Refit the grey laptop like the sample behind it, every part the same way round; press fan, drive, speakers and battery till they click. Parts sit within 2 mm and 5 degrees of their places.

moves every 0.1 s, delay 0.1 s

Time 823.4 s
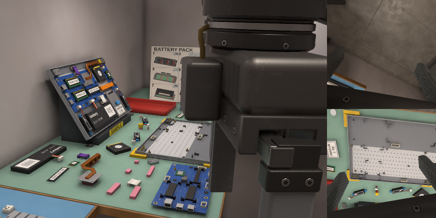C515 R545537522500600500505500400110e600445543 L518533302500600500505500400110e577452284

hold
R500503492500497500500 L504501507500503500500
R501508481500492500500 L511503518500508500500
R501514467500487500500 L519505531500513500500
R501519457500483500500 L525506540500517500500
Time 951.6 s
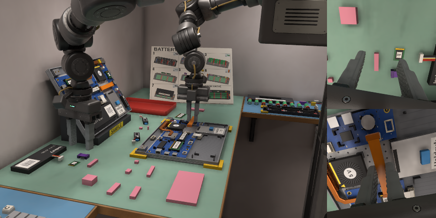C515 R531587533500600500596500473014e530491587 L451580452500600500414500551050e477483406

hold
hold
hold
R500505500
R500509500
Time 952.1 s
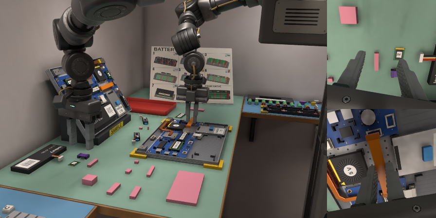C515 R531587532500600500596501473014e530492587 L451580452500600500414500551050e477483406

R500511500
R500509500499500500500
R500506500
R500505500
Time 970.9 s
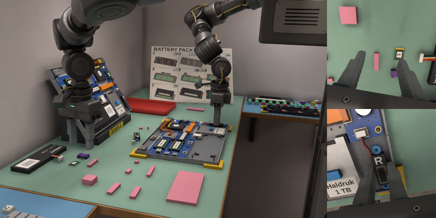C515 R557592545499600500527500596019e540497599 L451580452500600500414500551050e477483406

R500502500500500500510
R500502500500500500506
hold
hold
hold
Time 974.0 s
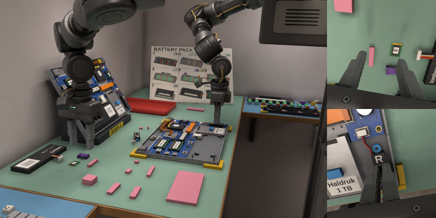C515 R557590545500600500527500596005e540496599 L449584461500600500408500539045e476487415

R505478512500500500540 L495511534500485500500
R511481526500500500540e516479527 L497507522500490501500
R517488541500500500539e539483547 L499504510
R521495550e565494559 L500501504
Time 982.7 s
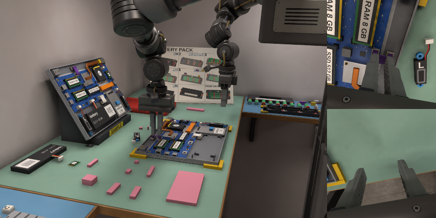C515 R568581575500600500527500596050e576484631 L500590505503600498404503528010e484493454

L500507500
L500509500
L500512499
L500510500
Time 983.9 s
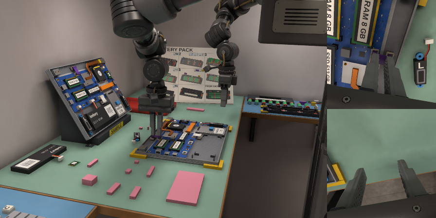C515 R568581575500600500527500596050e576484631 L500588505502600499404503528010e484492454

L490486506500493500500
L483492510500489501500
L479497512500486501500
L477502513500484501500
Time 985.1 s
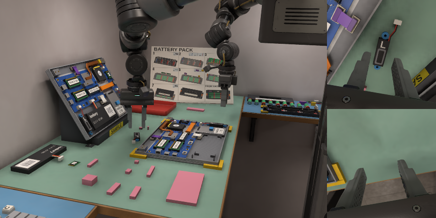C515 R568581575500600500527500596050e576484631 L483587514500600500401500488034e486491460

L500509500
L500517501
L501520501
L500516501
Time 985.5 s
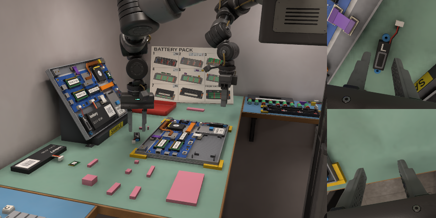C515 R568581575500600500527500596050e576484631 L483592514500600500401500488034e488494461

L500511500
L500506500
hold
L500501500
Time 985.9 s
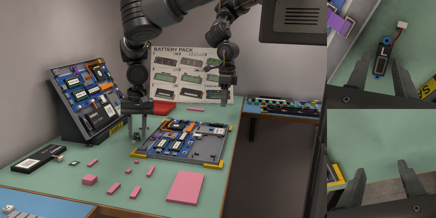C515 R568581575500600500527500596050e576484631 L483595514500600500401500488034e489496462

L500500500501500500478
L500500500
hold
hold
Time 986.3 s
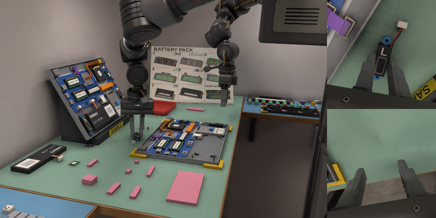C515 R568581575500600500527500596050e576484631 L483595514500600501401500488019e489496461

L500499500
L500495500
L500489500500501500490
L500480499
L502474498
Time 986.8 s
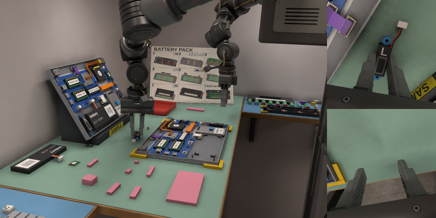C515 R568581575500600500527500596050e576484631 L483592515500600501401500489019e488494460

L511473490499504500500
L522478480499510500500e486485480
L533487469500515500500e486492474
L541495461500519500500e488493475
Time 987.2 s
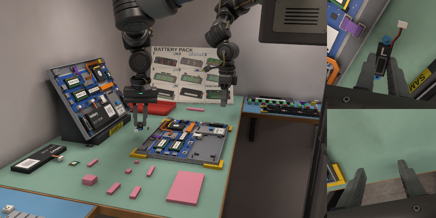C515 R568581575500600500527500596050e576484631 L489583510499600500400499497019e483488453

L545500457499520499500e490492478
L546500457499521499500e493495483
L546501458499521499500e496503485
L546501457499521499500e498506487
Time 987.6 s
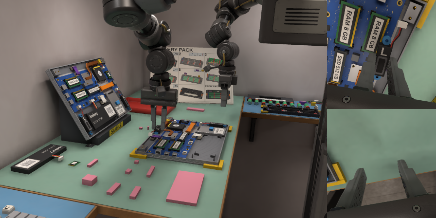C515 R568581575500600500527500596050e576484631 L506582494499600500403499524019e480487445

L546501457500520499500e500508491
L545501458500520500500
L543505460500519500500
L538508465499518500500e507515507
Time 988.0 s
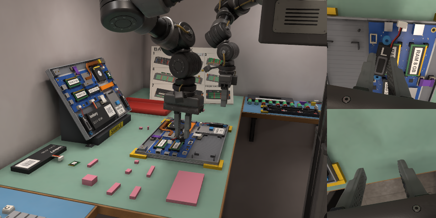C515 R568581575500600500528500596050e576484631 L524583477499600501413499550019e480492443

L529509474499513499500e506507512
L519507483499512500500e505504512
L508504492500525500500e502502505
L503501497500542500500e501500502
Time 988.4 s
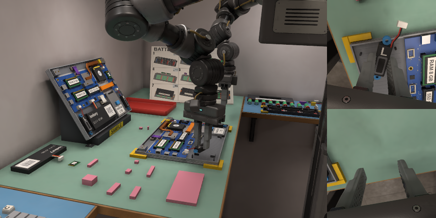C515 R568581575500600500527500596050e576484631 L535586468500600500425500567019e482494447

L500500499500553500500
L500500500500556500500
L500500500500556500500
L500500501500553500500e499497503
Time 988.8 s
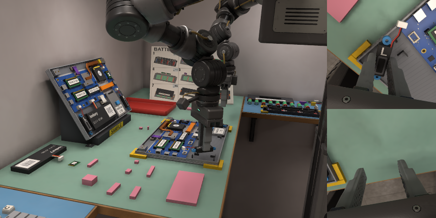C515 R568581575500600500527500596050e576484631 L535586468500600500486500599019e482494447

L499500500500535500500
L500500500500515500500
hold
hold
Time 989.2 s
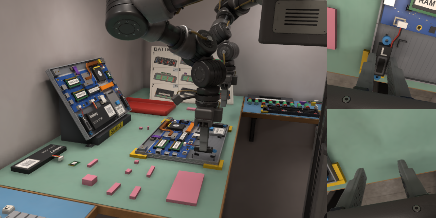C515 R568581575500600500527500596050e576484631 L535586468500600500527500596019e482493448

L500500500
L500504500
L500511500
L500515500
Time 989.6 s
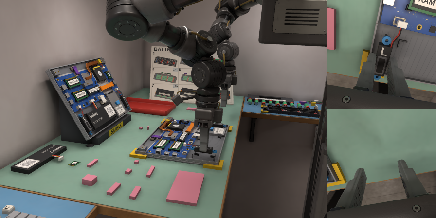C515 R568581575500600500527500596050e576484631 L535588468500600500527500596019e482495447

L500513500
L500508500
L500505500
L500504500
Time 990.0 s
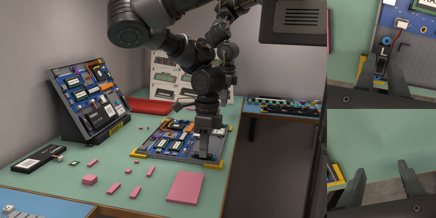C515 R568581575500600500527500596050e576484631 L535592468500600500527500596019e483498445

L500503500
hold
hold
L500501500500501500510
L500501500500501500506
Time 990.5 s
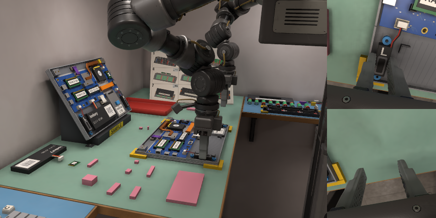C515 R568581575500600500527500596050e576484631 L535592468500600500527500596019e483499445

L500501499500500500500
hold
hold
L501500500
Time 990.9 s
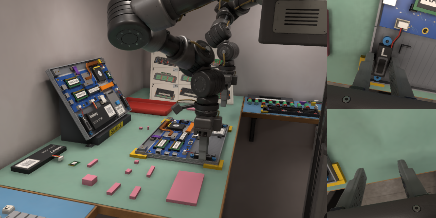C515 R568581575500600500527500596050e576484631 L535593468500600500527500596025e483499444

L501497500
L500491500
L500490500
L500494500
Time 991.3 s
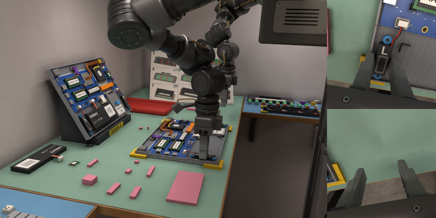C515 R568581575500600500527500596050e576484631 L535591468500600500527500596025e483497445

L500498500
hold
hold
L500500500500500500483
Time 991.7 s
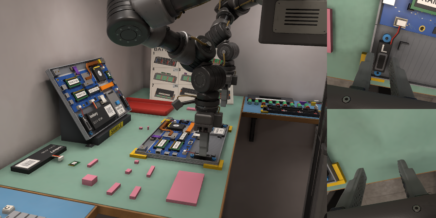C515 R568581575500600500527500596050e576484631 L535590468500600500527500596025e483497446

hold
hold
hold
hold
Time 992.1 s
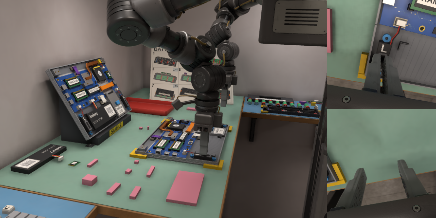C515 R568581575500600500527500596050e576484631 L535590468500600500527500596006e483497446

L500503500
L500506500
L500508500
L500508500
L500511499
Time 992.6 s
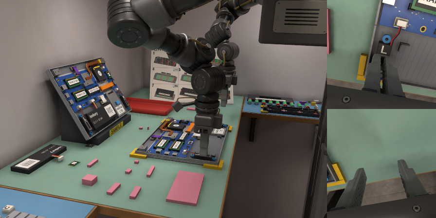C515 R568580575500600500527500596050e576484631 L535591468500600500527500596006e483498445

L500514499
L500514500
hold
hold
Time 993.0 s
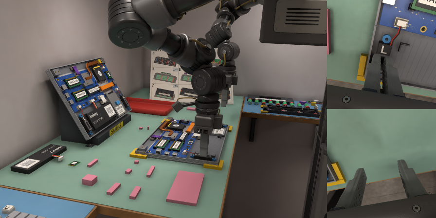C515 R569581575499600500527500596050e576484631 L535591468500600500527500596006e483498445

L500507500
L500499500
L500490500
L500482500
L500485500
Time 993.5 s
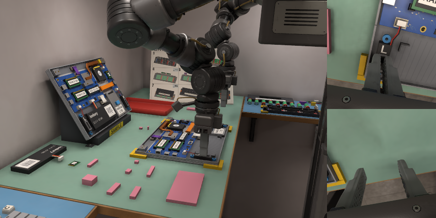C515 R568581575500600500528500596050e576484631 L535589468500600500527500596006e483496446

hold
hold
hold
L500500499
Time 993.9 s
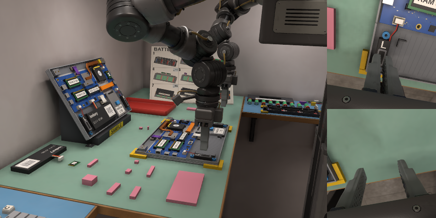C515 R568580575500600500527500596050e576484631 L535586468500600500527500596006e482494447

hold
B500500496
B500500483
L500500501 B500500464
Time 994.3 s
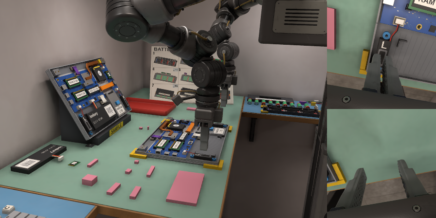C515 R569580575500600500528500596050e579484631 L535586468500600500528500596006e482494449

R501500501 B500500448
B500500440
R502500501 B500500439
R501500500 L500500500 B500500445
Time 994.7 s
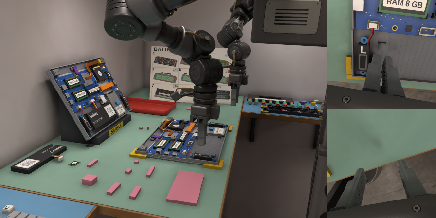C515 R585581580500600500543500590050e606484634 L535586480500600500542500591006e479494471

B500500458
B500500475
R498500499
R498500499 L499500498
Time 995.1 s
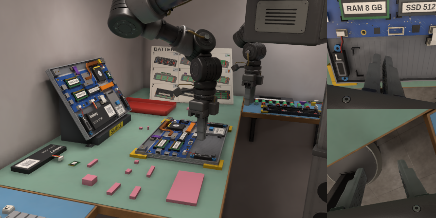C515 R597580582499600500553500585050e620484633 L536586488500600500552500585006e479494482

hold
L500500499
hold
hold
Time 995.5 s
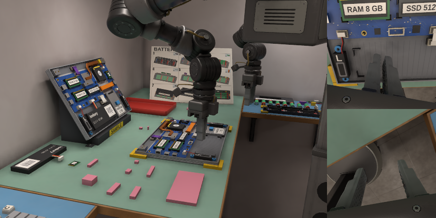C515 R596580582500600500553500585050e619484633 L535586487500600500552500585006e479494481

hold
hold
L487495496500499500500
L473490492500498500539
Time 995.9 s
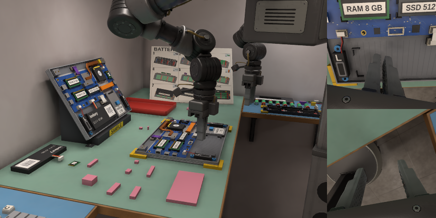C515 R596581582500600500552500585050e619484633 L535586487500600500552500585006e478493480

L459491488500498500500
L451496486500498500500
L446500485500497500500
L446500485500496500500
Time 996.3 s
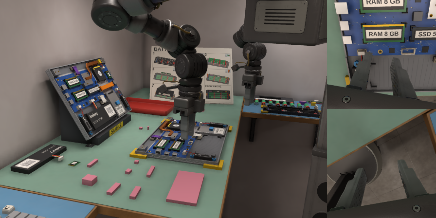C515 R596581582500600500552500585050e619484633 L519583482500600500549500587044e466486459

L447500485500497500500
L447500485500497500500e487481446
L445500485500497500500
L446500485500497500500
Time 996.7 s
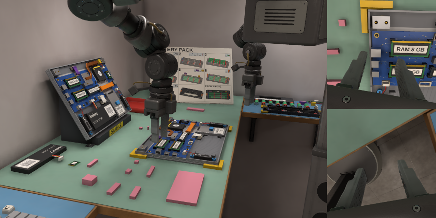C515 R596581582500600500552500585050e619484633 L498583476500600500545500589045e461480437

L446500485501497500500
L446500485501497500500
L446499485500497501500
L446499485500497501500
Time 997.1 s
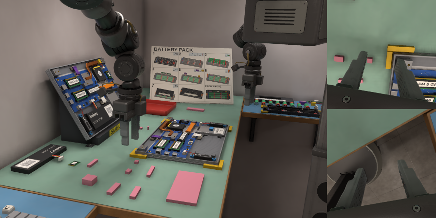C515 R596580582500600500552500585050e619484633 L476583470500600500542499591045e461475423

L447500486500497500500
L447501486500497500500e502501486
L450505487500497501500
L455509487500497501500
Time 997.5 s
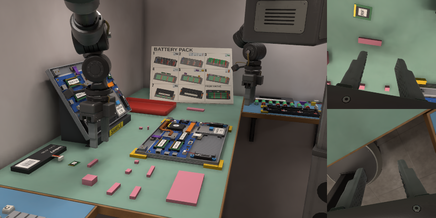C515 R596581582500600500552500585050e619484633 L455584464500600500538500592045e462475417

L466509491
L479506494500499500500
L490503497
hold
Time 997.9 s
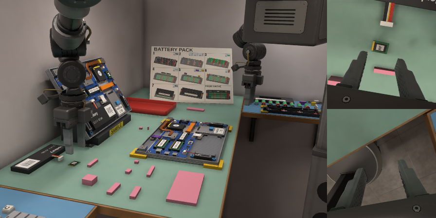C515 R596581582500600500552500585050e619484633 L443587460500600500536500593045e462477418

hold
hold
L501510500
L501520501
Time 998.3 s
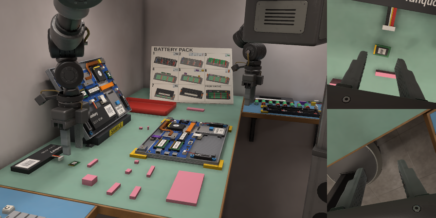C515 R596580582500600500552500585050e619484633 L443587460500600500536500593045e462477418

L501524501
L501520501500499501500
L501513500
L500508499
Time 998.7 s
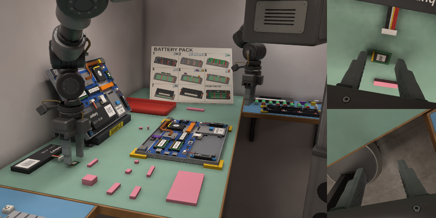C515 R596581582500600500552500585050e619484633 L443596460500600500535500594045e463483420

hold
L500501500
hold
L500500500500500500481
hold
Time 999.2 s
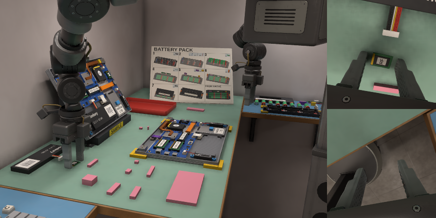C515 R596581582500600500552500585050e619484633 L443597460499600500535500594045e463484421

hold
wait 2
L500500500500500500495
L500497500
L500492500
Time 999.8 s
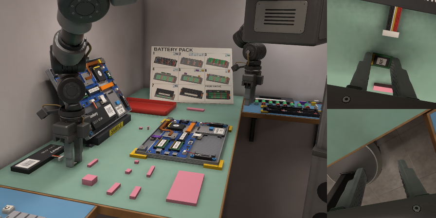C515 R596581582500600500552500585050e619484633 L443597460499600500535500594029e463483421

L500484500
L500477500
L506474505499503500500
L514475515499507500500
